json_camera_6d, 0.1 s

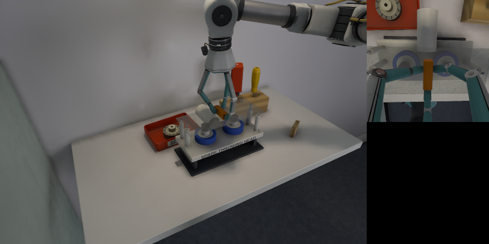R 114 -37 772, 9 79 60, 99 -3 -10, 33, tips 0 -15 200, 13 8 201, -34 19 199. Base. Camera 586, -4 -81 -58
{"arm": {"position": [0.114, -0.037, 0.772], "rotation": [0.059, -0.609, 0.791, 0.994, -0.034, -0.100], "gripper": 0.033, "thumb": [0.000, -0.015, 0.200], "index": [0.013, 0.008, 0.201], "middle": [-0.034, 0.019, 0.199]}, "base": [0.000, 0.000, 0.000]}

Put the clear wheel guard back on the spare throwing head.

{"arm": {"position": [0.115, -0.027, 0.779], "rotation": [0.059, -0.609, 0.791, 0.994, -0.034, -0.100], "gripper": 0.018, "thumb": [0.000, -0.005, 0.196], "index": [0.004, -0.002, 0.197], "middle": [-0.027, 0.014, 0.198]}, "base": [0.000, 0.000, 0.000]}
